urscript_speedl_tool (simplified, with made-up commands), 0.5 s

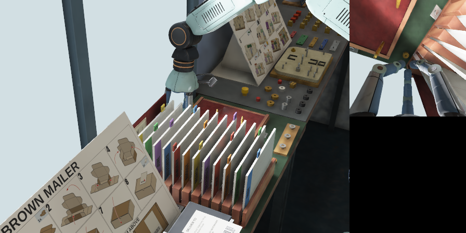R 16 820 1211, -6 98 -19, -45 -20 -87, 13, tips 0 -15 147, 12 7 146, -13 7 146. Base. Camera 894, 0 56 83, 100 0 0

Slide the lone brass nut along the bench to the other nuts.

speedl(in_tool([0.000, -0.005, 0.039, 0.00, 0.01, 0.00]), a=5)
rq_move(232)
set_thumb([0.000, 0.000, 0.000])
set_index([0.000, 0.000, 0.000])
set_middle([0.000, 0.000, 0.000])
set_base([0.000, 0.000, 0.000])
